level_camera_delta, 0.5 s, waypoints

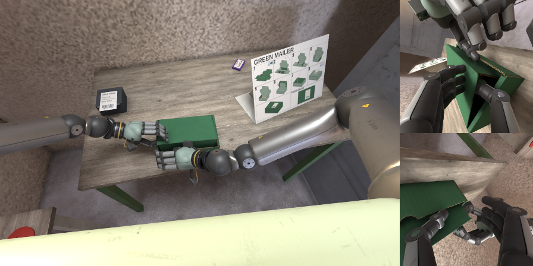R -120 627 293, -76 54 36, -63 -48 -60, 65, tips 0 -45 145, 23 37 147, 0 37 147, -23 38 146. L -139 622 359, 90 44 6, -40 86 -33, 3, tips 0 12 144, 23 -9 144, 0 -8 145, -23 -8 145. Base. Head -6 58. Camera 1540, 0 85 52, 100 0 0

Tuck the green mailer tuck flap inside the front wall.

R500506501500500500498t500502501m500500500r500500500 L500506496501500502497t500474484i500513494m500514493r500513494 B501500500 E499500
